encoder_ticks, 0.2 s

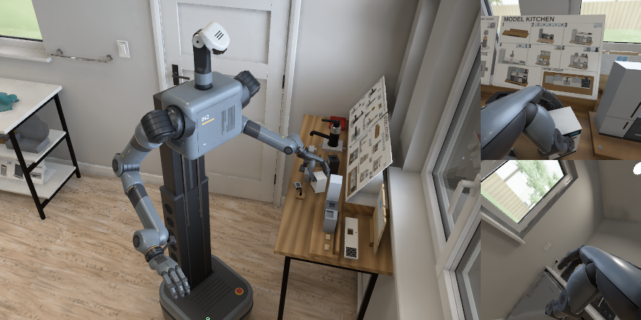R joints -42 14 8 114 -6 8 26, 402 -440 1074, 70 -13 -70, 69 -13 71, 63, tips 17 7 124, 27 86 125, 6 86 125, -16 86 121. L joints -42 13 16 108 33 -22 41, 312 496 951, 53 -30 -79, -52 -85 -2, 47, tips 17 -14 123, 26 -77 125, 6 -77 125, -15 -77 121. Torso joints 904. Base. Camera 1100 -911 2240, -54 58 -61, 72 69 2
1574,2202,2134,3341,1974,2137,2343,63,17,7,124,27,86,125,6,86,125,-16,86,121,1571,2192,2231,3281,2428,1803,2514,47,17,-14,123,26,-77,125,6,-77,125,-15,-77,121,904,0,0,2048

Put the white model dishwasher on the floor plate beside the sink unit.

1574,2203,2135,3340,1976,2137,2344,63,17,6,124,27,86,125,6,86,125,-16,86,121,1515,2164,2224,3384,2388,1764,2543,32,18,-36,120,25,-65,123,6,-69,123,-15,-74,120,904,0,0,2048
